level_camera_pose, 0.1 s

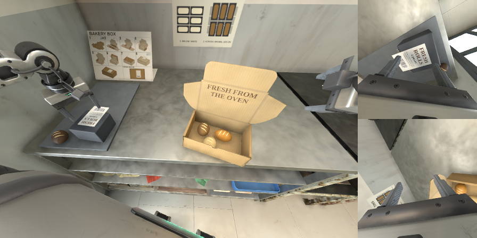R 384 203 274, 26 71 66, -25 71 -66, 80. L -364 334 333, -7 99 10, -70 2 -72, 83. Base. Head 19 49. Camera 477, 0 75 66, 100 0 0
R596551319526571566475571434080 L409583333493599510430502428083 B500500500 E500500

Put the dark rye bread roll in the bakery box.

R596551319526570566475571434080 L396585332492599507436500423083
